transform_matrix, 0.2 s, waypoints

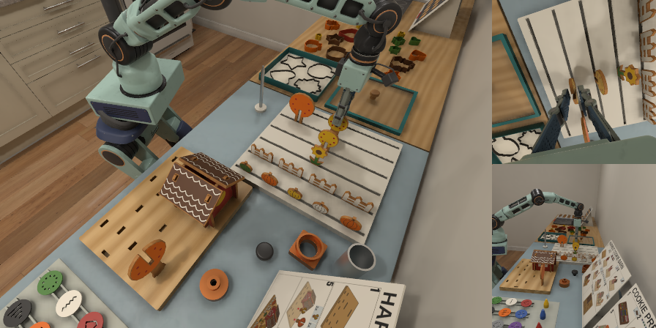R 671 -17 106, 0 0 -100, -38 -93 0, 22. Base. Camera 512 -628 609, -12 60 -79, 98 21 0
matrix: 0.926 -0.378 0.003 0.671 -0.378 -0.926 -0.001 -0.017 0.003 0.000 -1.000 0.106; gripper: 0.022
base: 0.000 0.000 0.000

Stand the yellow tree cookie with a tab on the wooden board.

matrix: 0.925 -0.379 0.005 0.671 -0.379 -0.925 0.000 -0.017 0.005 -0.002 -1.000 0.102
